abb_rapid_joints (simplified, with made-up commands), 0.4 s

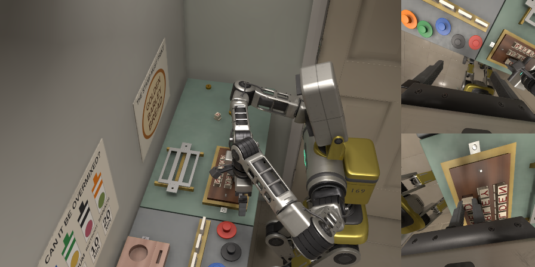R joints 98 13 -81 107 101 -98 12, 332 17 64, 0 0 -100, 99 -11 0, 19. L joints 155 50 -117 106 -45 104 -124, 325 229 242, 0 0 -100, 7 -100 0, 110. Torso joints 368. Base. Camera 345 1084 1382, 8 -70 -71, -99 -10 -2
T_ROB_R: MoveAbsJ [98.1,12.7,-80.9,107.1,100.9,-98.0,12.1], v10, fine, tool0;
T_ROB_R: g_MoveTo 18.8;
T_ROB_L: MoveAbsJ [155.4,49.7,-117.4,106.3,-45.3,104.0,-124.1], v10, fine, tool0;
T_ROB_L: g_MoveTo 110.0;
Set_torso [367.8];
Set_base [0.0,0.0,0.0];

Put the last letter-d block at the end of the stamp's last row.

T_ROB_R: MoveAbsJ [96.1,13.1,-82.7,108.3,98.4,-96.4,12.4], v50, fine, tool0;
T_ROB_R: g_MoveTo 0.0;
